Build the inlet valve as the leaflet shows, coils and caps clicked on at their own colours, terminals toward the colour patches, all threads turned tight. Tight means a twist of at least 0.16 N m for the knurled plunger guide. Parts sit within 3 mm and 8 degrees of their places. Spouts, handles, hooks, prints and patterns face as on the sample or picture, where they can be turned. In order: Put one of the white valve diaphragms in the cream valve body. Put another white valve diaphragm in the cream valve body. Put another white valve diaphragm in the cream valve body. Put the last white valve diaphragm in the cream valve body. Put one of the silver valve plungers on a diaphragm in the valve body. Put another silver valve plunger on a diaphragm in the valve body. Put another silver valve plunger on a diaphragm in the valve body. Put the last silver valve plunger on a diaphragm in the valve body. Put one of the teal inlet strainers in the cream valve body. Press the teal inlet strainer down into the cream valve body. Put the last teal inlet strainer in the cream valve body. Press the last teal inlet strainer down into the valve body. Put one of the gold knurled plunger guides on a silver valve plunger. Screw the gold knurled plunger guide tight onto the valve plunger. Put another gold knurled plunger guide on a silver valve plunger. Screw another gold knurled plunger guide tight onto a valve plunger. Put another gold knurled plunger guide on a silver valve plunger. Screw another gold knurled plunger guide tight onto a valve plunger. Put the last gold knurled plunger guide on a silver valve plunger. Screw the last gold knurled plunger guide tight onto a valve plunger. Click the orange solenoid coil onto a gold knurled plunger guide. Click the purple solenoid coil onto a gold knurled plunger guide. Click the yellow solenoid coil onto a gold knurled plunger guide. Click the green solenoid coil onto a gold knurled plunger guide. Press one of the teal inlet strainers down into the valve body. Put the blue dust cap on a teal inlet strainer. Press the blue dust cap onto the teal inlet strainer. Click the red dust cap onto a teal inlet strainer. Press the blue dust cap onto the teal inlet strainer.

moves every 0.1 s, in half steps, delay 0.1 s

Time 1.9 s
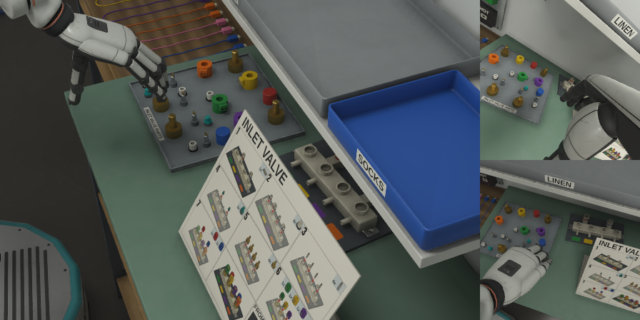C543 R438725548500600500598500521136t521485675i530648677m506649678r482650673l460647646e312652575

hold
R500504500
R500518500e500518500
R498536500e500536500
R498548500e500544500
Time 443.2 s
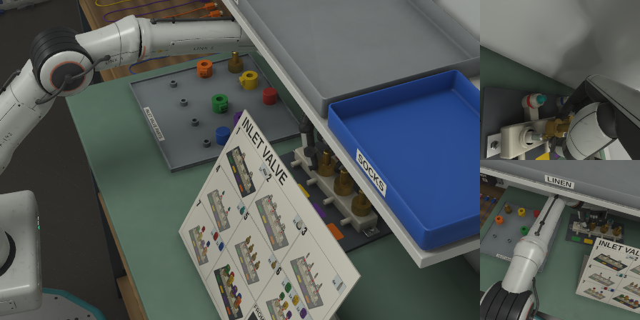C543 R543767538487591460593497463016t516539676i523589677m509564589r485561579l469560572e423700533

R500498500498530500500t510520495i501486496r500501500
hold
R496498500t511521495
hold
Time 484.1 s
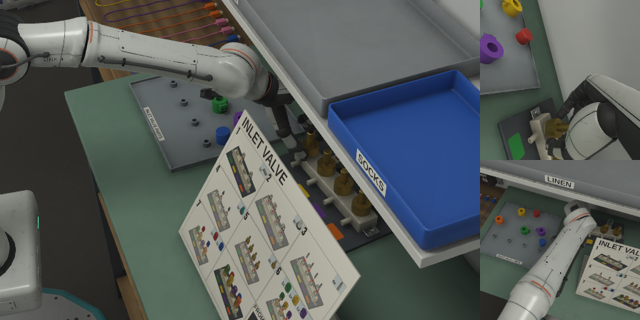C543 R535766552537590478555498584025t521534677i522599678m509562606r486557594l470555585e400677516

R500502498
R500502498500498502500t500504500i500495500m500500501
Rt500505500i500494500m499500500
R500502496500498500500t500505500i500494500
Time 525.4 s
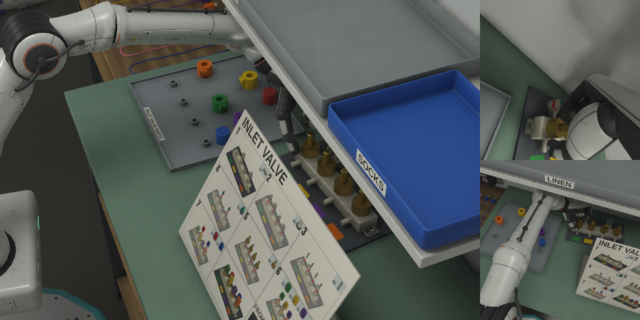C543 R535768552505590456600499509026t518533676i522597678m509563592r486560581l468559574e409687532

R492498496504440500500t502501500m500499505r500495506l502497505
R492496496504446500500m500500503r500497506l501498504
R494494496506456500500m500500503r500500503l501498504
R496494496504464500500m500500503r500500503
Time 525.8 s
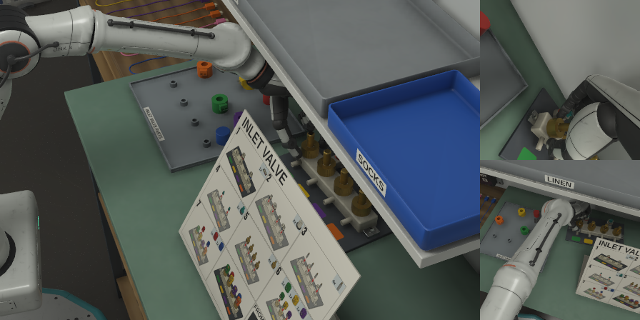C543 R535768552523590464585499553025t521534676i522598678m509562600r486557589l470555582e400678522

R498496494504468500500m499500503r500500503l501500502
R498498494504468500500m499500503r500500503
R498498494502468500500m500500504r500500503l500501501
R498498494502468500500m500500504l500501501
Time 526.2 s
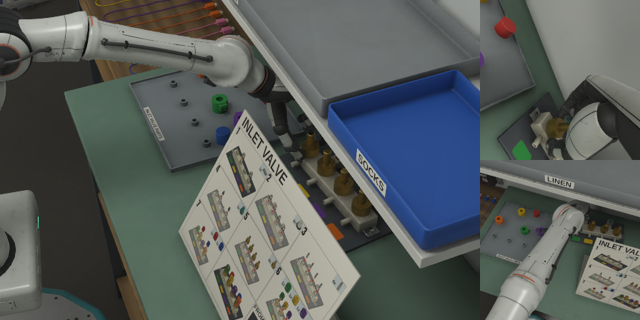C543 R535767552531590470571499570025t521534676i522599678m509562602r486557592l470555584e399678519

R498500494502468500500m500500505
R498500496502474500500
R498500496502486502500m500501504
hold
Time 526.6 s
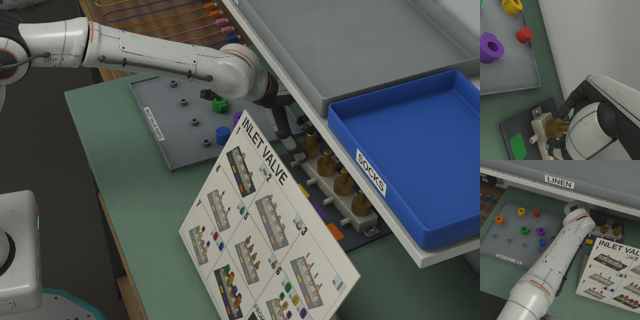C543 R534767552537590478555498583024t521534676i522599678m509561605r486557594l470555584e400677516

R500502498m499501503
R500502498502500500500
hold
Rm500501503
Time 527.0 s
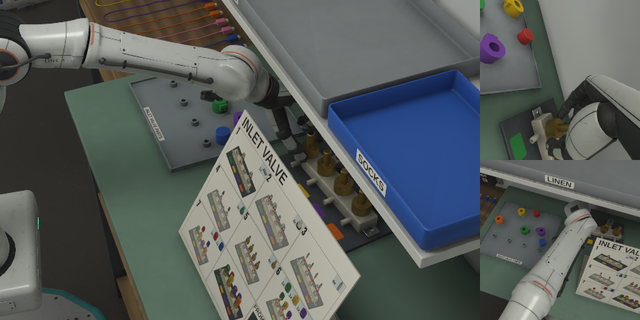C543 R534767552537591479554497584024t521534676i522599678m508561605r486557594l470555584e400678516

Rt501504500i500496500m500501501
hold
R500502496500498500500t501504500i500496500
R500502496500496500500t500503500i499496500m500500501
R500502496498502500500t500498500i499496500
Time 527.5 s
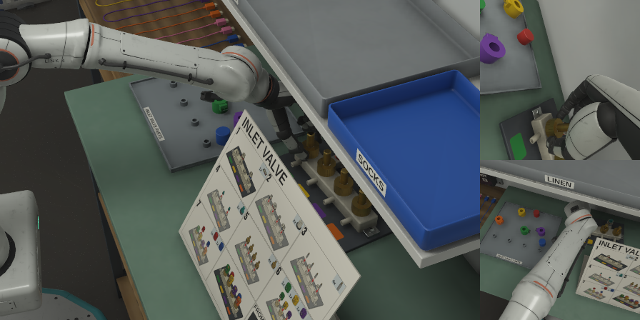C543 R534767552537591480554497584019t521538676i522595678m509562605r486557594l470555584e400678516

R500502498498518502500i500495500
R502502500500532502500i500494500
R502502500500534500500t501506499i501494498m500500501r500500499
R500502500500532498500t501513498i502488496m500500497r500500496l500501497
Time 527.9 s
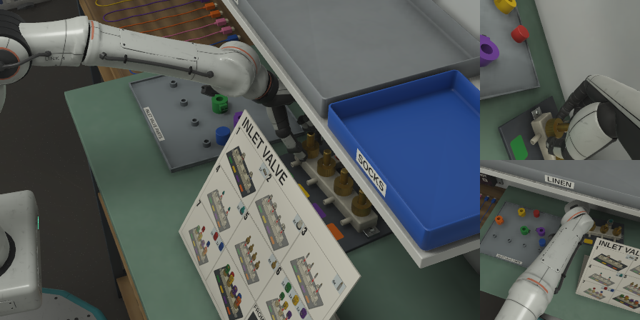C543 R535767552532591474566498575019t521536676i522592679m509561604r486557594l470555584e400678518

R500502498500532498500t502519496i503482494m500500496l501501496
R502500498498534500500m500500496r500500496l501501496
R502500498498534500500m500500495r500500496l501501496
R502500498498534498500t506518496i501483495m500500496r500500496
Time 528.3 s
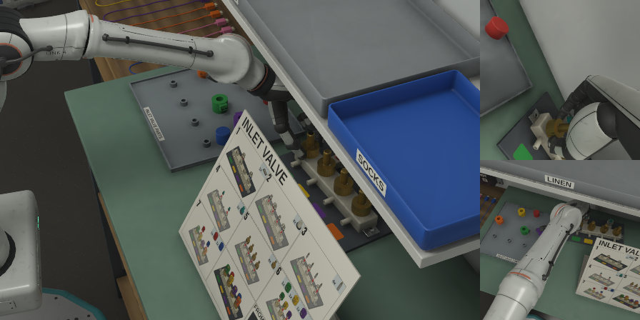C543 R535767553526591468580498560016t518539676i523591678m509562600r486557590l470556580e400678520

R500498496498524498500m500500496r500501496l500501497
R500498496t508519495m500500496r500501496l500501497
Rm500500496r500501496l500501497
Rm500500496r499501496l500501497
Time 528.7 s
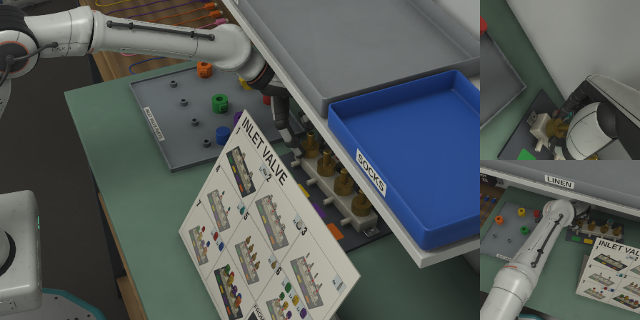C543 R535767552521591464589498546016t519539676i522591677m509562594r486557584l470558576e401679523

R498498500500502500500
R498500500500514500500t505517496m500502498r499502498l500501498
R500500500500528500500
R502498502500544498500
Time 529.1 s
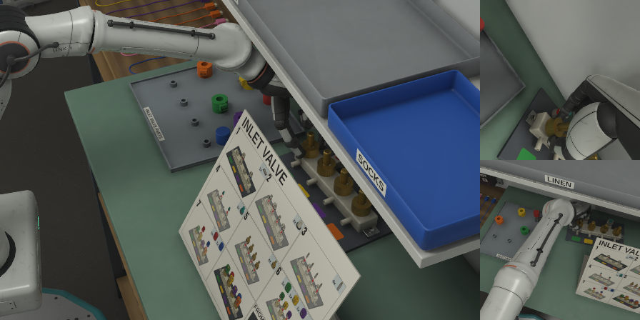C543 R535767552518591462592498540016t519539676i522591677m509563590r486559580l469559573e402680524

R504498502498556498500t507517496m500501499r500502499
R504498504498552498500
R502498504498540500500t510518495i502485496
R500498500498524500500
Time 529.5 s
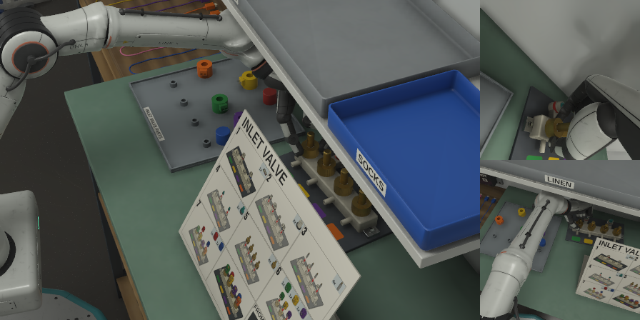C543 R536767552506591458600497509016t518539676i522590677m509564589r486561579l469560572e407684529

R498498500
hold
hold
R500498498500518500500
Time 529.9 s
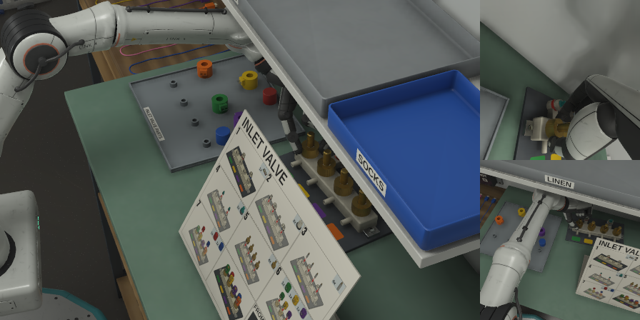C543 R536767552502590457600497499016t518539676i522590677m509564589r486561579l469560572e409687532

R502498498500536500500
R504498498498550500500
R504498496498556500500t511519495i501486496
R504498500500556500500
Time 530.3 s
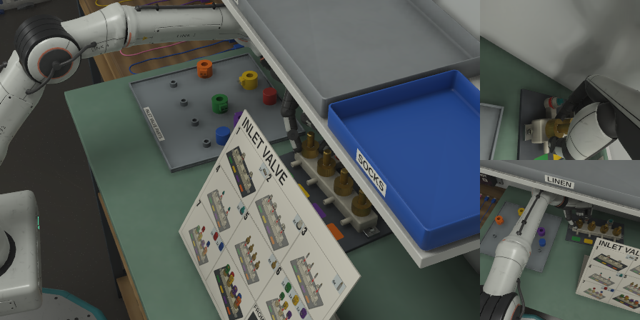C543 R536767552493590458597497477017t518538676i522590677m509564589r486561579l469560572e415693536

R504498504498546500500
R504498504498538502500t505518496i502486496
R502498506500524502500
hold
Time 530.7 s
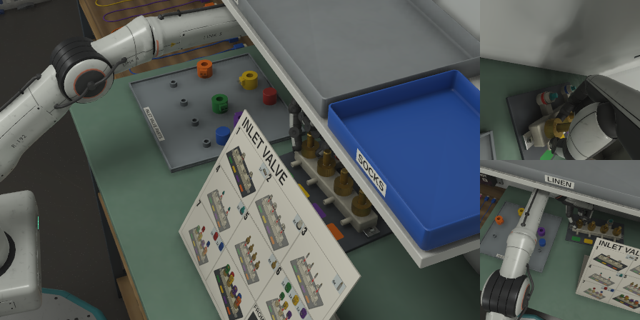C543 R536767551479591463583497445016t514538676i522587677m509564588r486561579l469560572e427710542

hold
Rt510515497i502490497
R496496506500500500500t504505499i501496499
R496496506500498500500t500499500i500501500
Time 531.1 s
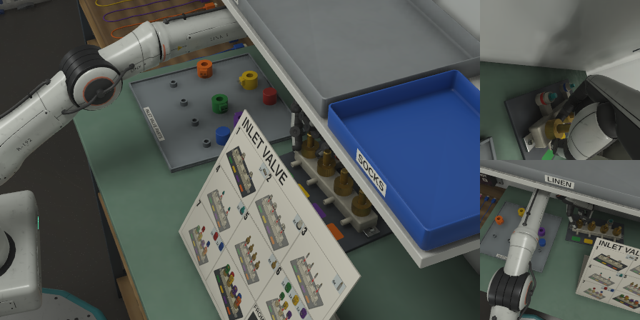C543 R536768551478591464581497442016t511538676i522587677m509564588r486561579l469560572e428713543

R498496506500498502500t500498500
R498498502500498502500t500498500i500500499
R498500500500496500500t500498500i500500499
R496500510502496498500t501495500i500503500m500499502r500499501l500499501
